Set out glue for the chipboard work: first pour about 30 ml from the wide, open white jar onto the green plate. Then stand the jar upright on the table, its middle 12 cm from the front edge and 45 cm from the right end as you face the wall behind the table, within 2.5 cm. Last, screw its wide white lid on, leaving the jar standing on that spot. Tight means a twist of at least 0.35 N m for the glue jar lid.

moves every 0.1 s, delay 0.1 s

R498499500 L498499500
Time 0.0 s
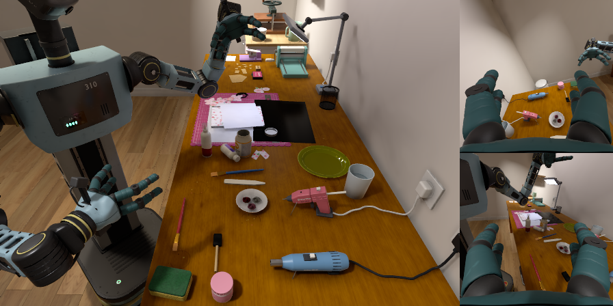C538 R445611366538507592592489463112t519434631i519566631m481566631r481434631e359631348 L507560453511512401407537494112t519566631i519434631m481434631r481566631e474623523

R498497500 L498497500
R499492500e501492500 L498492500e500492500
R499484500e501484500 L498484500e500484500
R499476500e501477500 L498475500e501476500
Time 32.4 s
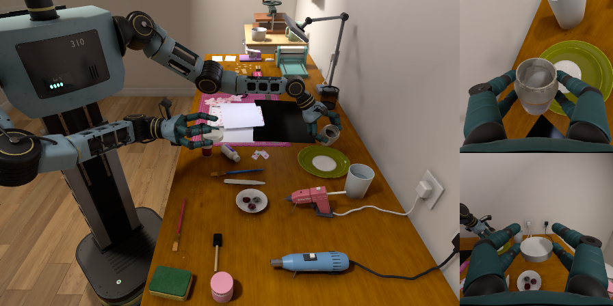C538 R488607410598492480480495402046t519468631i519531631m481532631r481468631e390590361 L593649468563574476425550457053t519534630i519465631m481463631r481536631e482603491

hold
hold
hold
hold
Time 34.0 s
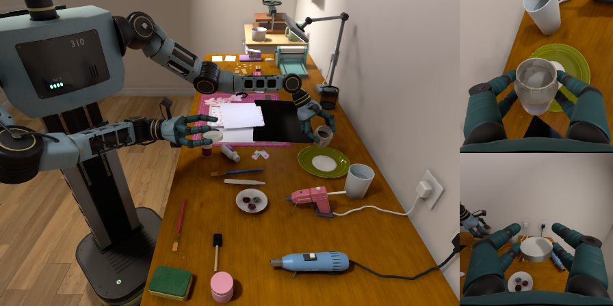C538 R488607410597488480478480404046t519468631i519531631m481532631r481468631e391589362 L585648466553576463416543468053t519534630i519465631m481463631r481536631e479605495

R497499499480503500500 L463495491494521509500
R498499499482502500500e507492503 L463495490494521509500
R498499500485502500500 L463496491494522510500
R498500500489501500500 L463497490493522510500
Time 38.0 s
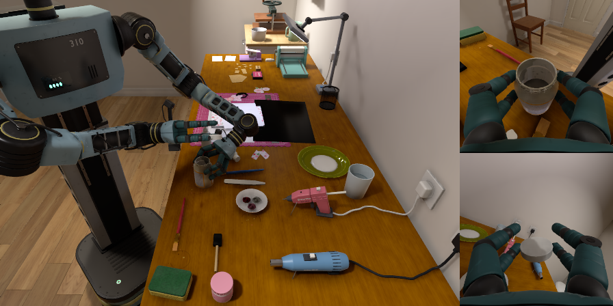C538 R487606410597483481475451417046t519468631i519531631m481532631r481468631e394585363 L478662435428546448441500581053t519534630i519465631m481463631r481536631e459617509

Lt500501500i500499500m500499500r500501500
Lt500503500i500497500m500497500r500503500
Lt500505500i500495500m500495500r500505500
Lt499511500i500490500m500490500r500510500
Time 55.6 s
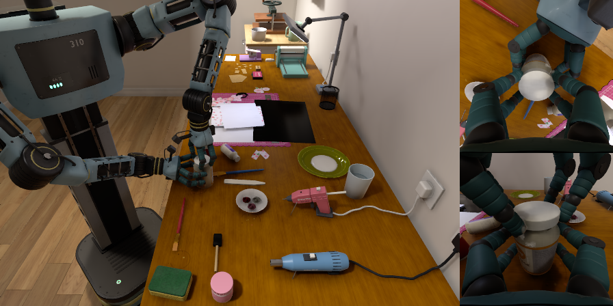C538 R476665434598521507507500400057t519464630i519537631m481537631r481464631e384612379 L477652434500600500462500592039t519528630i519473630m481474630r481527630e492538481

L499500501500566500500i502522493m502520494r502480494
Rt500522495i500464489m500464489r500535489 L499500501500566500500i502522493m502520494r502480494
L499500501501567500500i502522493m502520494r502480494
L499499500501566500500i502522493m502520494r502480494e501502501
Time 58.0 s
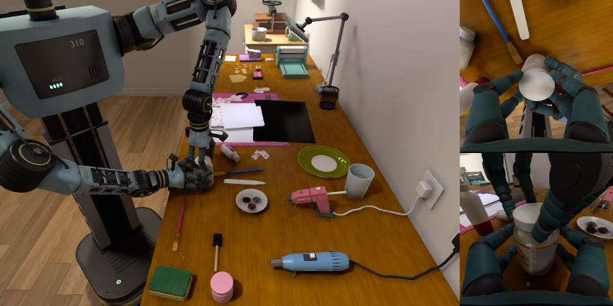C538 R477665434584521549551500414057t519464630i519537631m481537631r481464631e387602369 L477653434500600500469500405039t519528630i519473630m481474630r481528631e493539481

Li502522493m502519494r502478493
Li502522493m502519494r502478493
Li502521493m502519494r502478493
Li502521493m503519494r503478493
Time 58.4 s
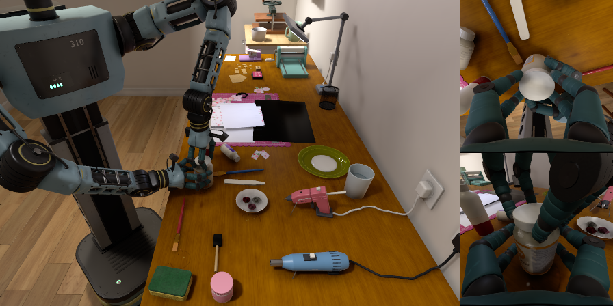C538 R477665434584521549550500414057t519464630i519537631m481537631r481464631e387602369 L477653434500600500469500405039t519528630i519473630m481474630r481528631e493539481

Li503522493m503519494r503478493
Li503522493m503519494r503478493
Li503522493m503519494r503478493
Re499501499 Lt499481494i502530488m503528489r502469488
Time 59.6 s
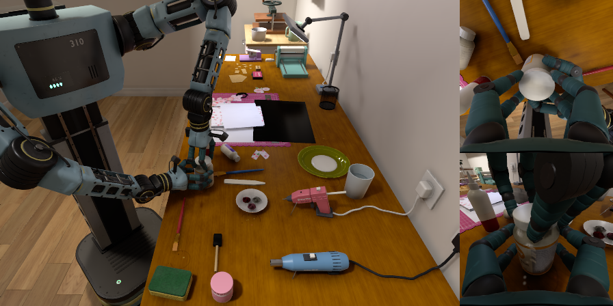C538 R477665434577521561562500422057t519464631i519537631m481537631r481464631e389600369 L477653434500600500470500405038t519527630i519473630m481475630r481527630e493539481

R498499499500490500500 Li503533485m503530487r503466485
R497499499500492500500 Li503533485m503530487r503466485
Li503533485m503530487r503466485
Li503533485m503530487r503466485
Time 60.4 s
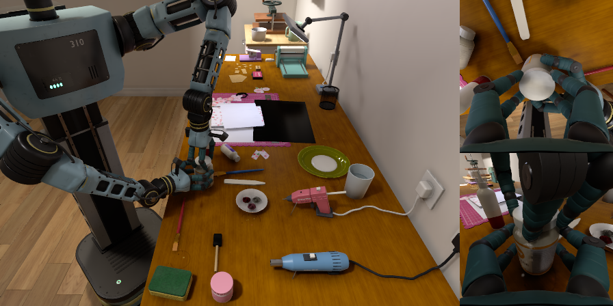C538 R477665433570521568569500428057t519463631i519536631m481536631r481463631e392597370 L477653434500600500470500405038t520527630i519473630m481476630r481527630e493539481

Li503533485m503529487r503466485
Li503533485m503529487r503466485
Li503533485m503529487r503466485
Li503533485m504529487r503466485
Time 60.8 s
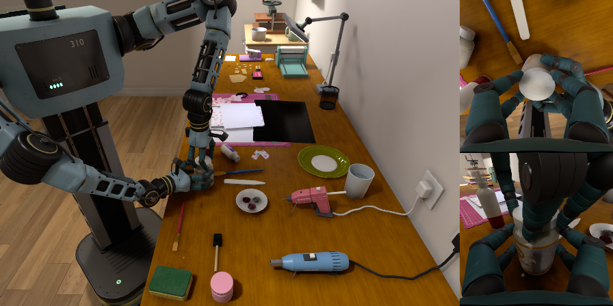C538 R477665433570521568569500428057t519463631i519536631m481536631r481463631e392597370 L477653434500600500470500405038t520527630i519473630m481476630r481527630e493539481

Li504533485m504529487r504466485
Li504533485m504529487r504466485
Li504533485m504529487r504466485
R497499501500499500500e498502499 L499499500500501500500i504533485m504529487r504466485
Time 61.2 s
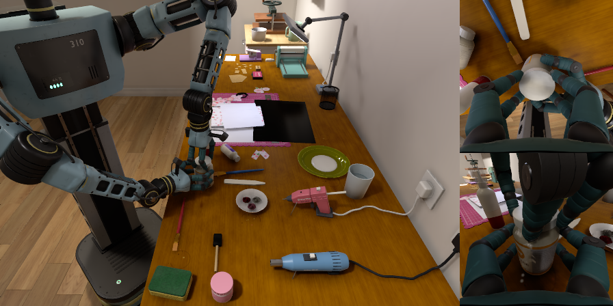C538 R477665433570521568569500428057t519463631i519536631m481536631r481463631e392597370 L477653434500600500470500405038t520527630i519473630m481476630r481527630e493539481

R497499501500500500500t500512499i500481497m500481497r500519497 L499499501500500500500t499489497i502518494m502515495r502482494
Rt500499500i500499500m500499500r500499500 Lt501500500i500500501m500501500r500501500
Rt500498500i500502500m500502500r500498500 L499499500t500502500i500498500m500498500r500502500
Rt500496500i500504500m500504500r500496500 Lt500504500i500496500m500496500r500504500
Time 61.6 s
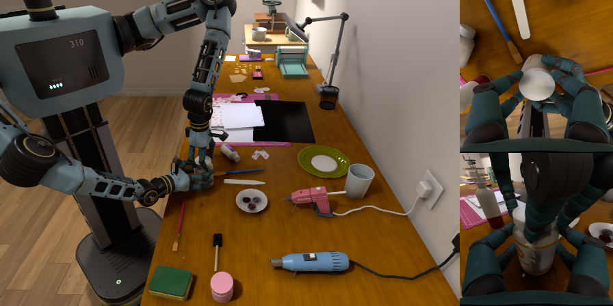C538 R477665434571522567568500427059t519462631i519538631m481537631r481462631e391599370 L477653435500600500471500404040t520528630i519472631m481474630r481529630e493539482

Rt500492500i500508500m500508500r500492500 Lt499510500i500490500m500488500r500510500
Ri500508500m500509500r500492500 Lt499512500i500489500m500486500r500511500
Rt500495500i500506500m500506500r500495500 Lt499508500i500491500m500487500r500508500
Rt500499500i500502500m500502500 Lt499502500i500496500m500495500
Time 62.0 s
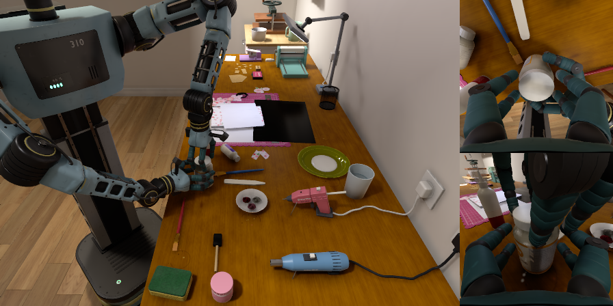C538 R477665434570521568569500428074t519455631i519545631m481545631r481455631e391598370 L478653434500600500470500405059t520539630i519463631m481463631r481537631e493539481

hold
Lt499499501r500500501
R497499499t500498500i500502500m500502500r500498500 L499498500500499500500
R495499496 L499496500500497500500
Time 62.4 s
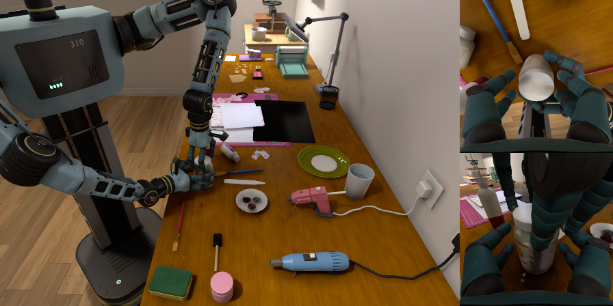C538 R477665434570521568569500428075t519454631i519546631m481546631r481454631e391598370 L477653434500600500470500405062t519539631i519461631m481460631r481539631e493539481

R491499492e491502490 L499492500500494500500
R487498488e487502485 L498486500500491500500
R481495483 L499479499500487500500t500509500i500491501m500492501r500509500
R476491478 L500473498500483500500
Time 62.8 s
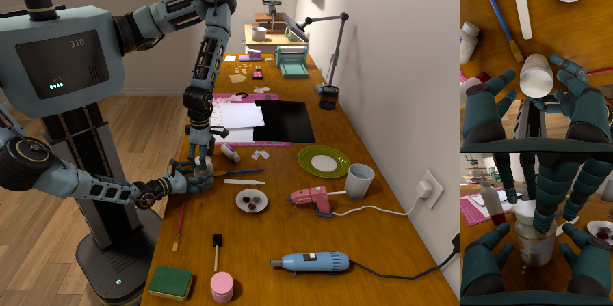C538 R474664431570521568569500428079t519452631i519548631m481547631r481452631e389599367 L478650434500600500477500403062t518539631i519461631m481460631r481539631e492538483

R472486474 L504467496500480500500i500492500
R470480471 L506463493500479500500m500496500
R471477472 L508462490500480500500
R474476475 L509464489501483500500
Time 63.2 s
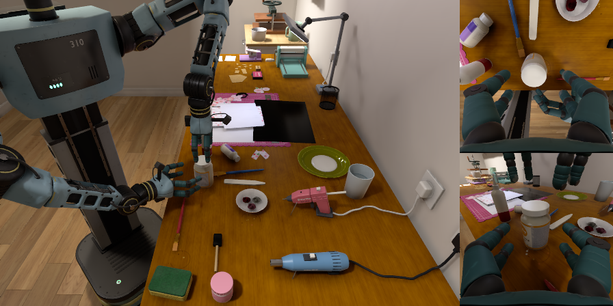C538 R465659422571522567569500428079t519452631i519548631m481547631r481452631e381595356 L479639433500600499501499400079t518548631i519452631m481453631r481547631e490534489

R479479480 L508471490501486500500
R484484486 L506478493500490500500
R490489492 L503487496500494500500
R494494497 L502493498
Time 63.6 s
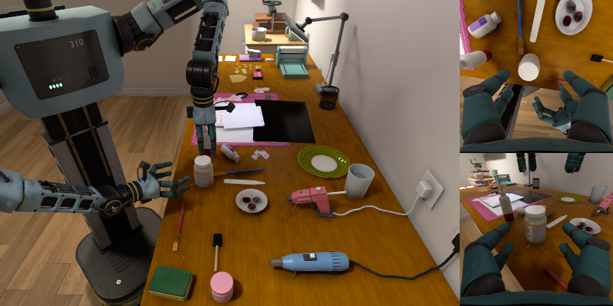C538 R458653415571522567569500428079t519452631i519548631m481548631r481452631e373589347 L482629429499600500517500401080t518548631i519452631m481452631r481548631e488530492

hold
L499499500
hold
hold
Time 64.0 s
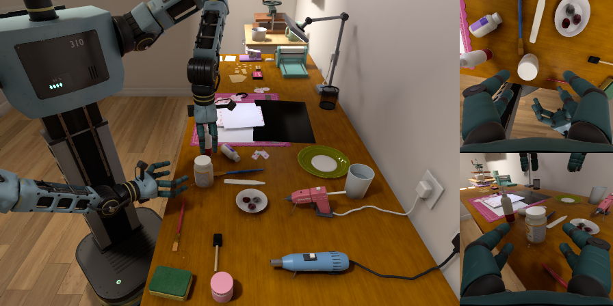C538 R457652414570521568569500428079t519452631i519548631m481548631r481452631e372588345 L483628429499600500518500402080t518548631i519452631m481452631r481548631e488530493

hold
hold
L499500501
hold
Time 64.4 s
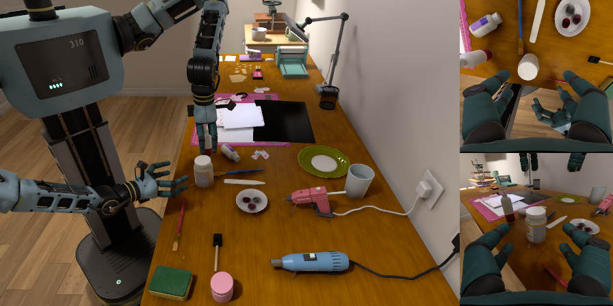C538 R457652414570521568569500428079t519452631i519548631m481548631r481452631e372588345 L483628429499600500518500402080t518548631i519452631m481452631r481548631e488530493

hold
hold
hold
hold
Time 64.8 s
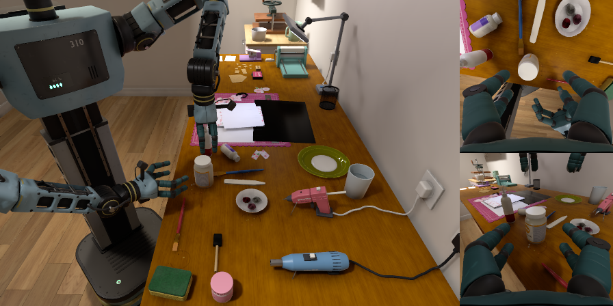C538 R457652414570521568569500428079t519452631i519548631m481548631r481452631e372588345 L483628429499600500518500402080t518548631i519452631m481452631r481548631e488530493

hold
hold
hold
hold
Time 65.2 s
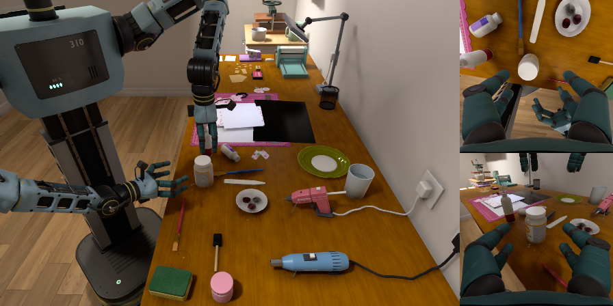C538 R457652414570521568569500428079t519452631i519548631m481548631r481452631e372588345 L483628429499600500518500402080t518548631i519452631m481452631r481548631e488530493

hold
hold
hold
hold
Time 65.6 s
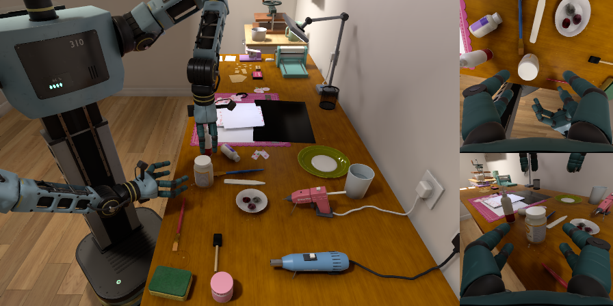C538 R457652414570521568569500428079t519452631i519548631m481548631r481452631e372588345 L483628429499600500518500402080t518548631i519452631m481452631r481548631e488530493

hold
hold
hold
hold
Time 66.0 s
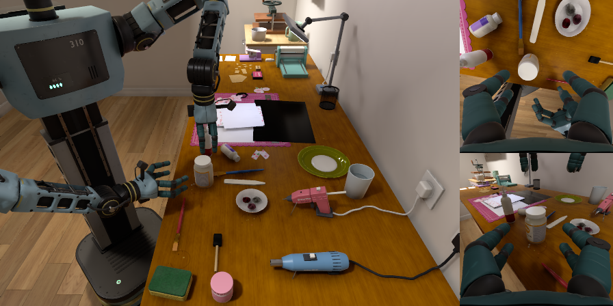C538 R457652414570521568569500428079t519452631i519548631m481548631r481452631e372588345 L483628429499600500518500402080t518548631i519452631m481452631r481548631e488530493

done
